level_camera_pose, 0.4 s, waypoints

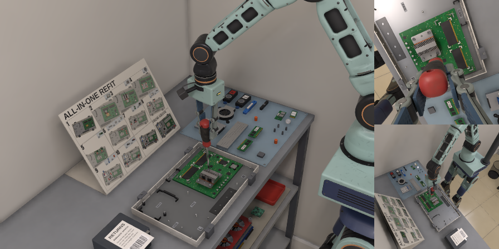R 36 884 1152, 3 100 -1, -74 3 68, 30. Base. Camera 1077, -2 60 80, 100 3 0
R509721538503600499426503568030 B500500500

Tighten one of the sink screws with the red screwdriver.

R509721538502600501401502483021
